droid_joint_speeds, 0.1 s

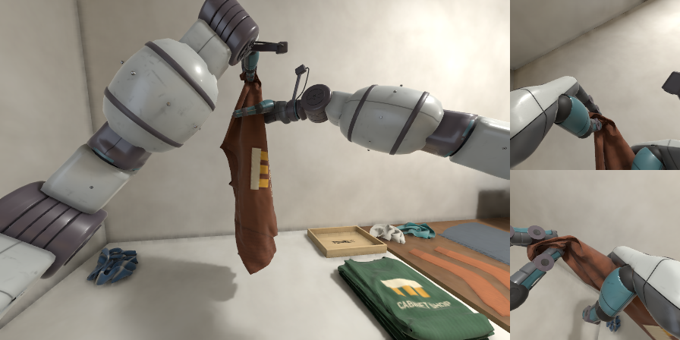R joints 149 44 -90 84 128 -30 64, 858 -41 662, 0 98 -18, 100 0 0, 74, tips 22 10 154, 30 107 155, 6 102 155. L joints 129 11 -43 92 9 -71 44, 838 -80 793, 91 -17 -37, -36 7 -93, 0, tips 22 -47 153, 31 -68 156, 5 -62 153. Torso joints 354. Base. Head -8 8. Camera 251 -13 565, 98 -14 -14, -14 -99 0

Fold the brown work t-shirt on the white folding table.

[0.00, 0.00, 0.00, 0.00, 0.00, 0.00, 0.00, 0.43, 0.000, 0.018, 0.000, 0.000, -0.019, 0.000, 0.000, -0.015, 0.000, 0.00, 0.00, 0.00, 0.00, 0.00, 0.00, 0.00, 1.00, 0.000, 0.000, 0.000, 0.000, 0.000, 0.000, 0.000, 0.000, 0.000, 0.000, 0.000, 0.000, 0.00, 0.00, 0.00]
